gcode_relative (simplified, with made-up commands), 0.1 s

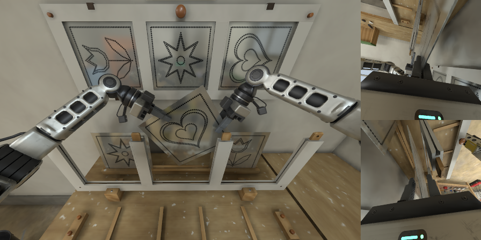R 513 -142 1114, -1 46 -89, -100 -1 0, 31. L 512 48 1156, 0 -83 -56, 100 1 0, 2. Base. Head 0 32. Camera 130 0 1381, 85 0 -52, 0 -100 0

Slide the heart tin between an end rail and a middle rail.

T1 G91 G1 X0.1 Y-0.8 Z0.1 A0.0 B0.0 C0.0 S0.0
T2 G91 G1 X0.0 Y0.0 Z0.0 A0.0 B0.0 C0.0 S0.0
